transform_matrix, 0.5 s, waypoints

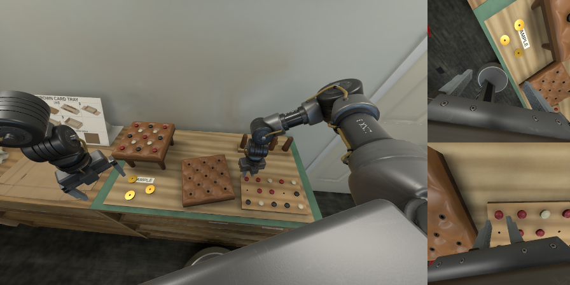R 435 -288 87, 0 0 -100, -15 -99 0, 32. L 440 272 284, 0 0 -100, 48 -88 0, 110. Base. Head -16 49. Camera 126 -20 749, 63 -18 -75, -27 -96 0
right matrix: 0.989 -0.150 -0.002 0.435 -0.150 -0.989 -0.004 -0.288 -0.002 0.004 -1.000 0.087; gripper: 0.032
left matrix: 0.877 0.480 -0.003 0.440 0.480 -0.877 -0.003 0.272 -0.004 0.002 -1.000 0.284; gripper: 0.110
base: 0.000 0.000 0.000
head: -0.277 0.850

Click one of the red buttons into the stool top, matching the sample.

right matrix: 0.988 -0.151 0.000 0.435 -0.151 -0.988 0.005 -0.289 0.000 -0.005 -1.000 0.050
left matrix: 0.877 0.480 -0.002 0.440 0.480 -0.877 -0.002 0.271 -0.003 0.001 -1.000 0.284
